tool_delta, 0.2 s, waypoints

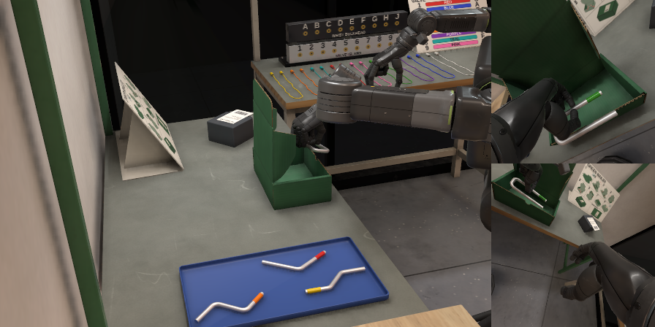R 405 597 1721, 0 100 0, -100 0 6, 60, tips 15 9 124, 23 84 125, 7 84 125, -10 40 66, -21 39 60. L 132 683 1471, 0 100 0, 98 0 19, 0, tips 18 -34 106, 19 -53 108, 6 -45 62, -10 -43 55, -22 -42 51. Base. Camera 1646, -3 44 90, 100 6 0

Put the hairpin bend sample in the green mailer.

R501500500500500499500t500499500i500501500m500500500r500501499l500500499 L500432540500500500500t501491495i503513490m500501501r500500500l500500500 B500500500
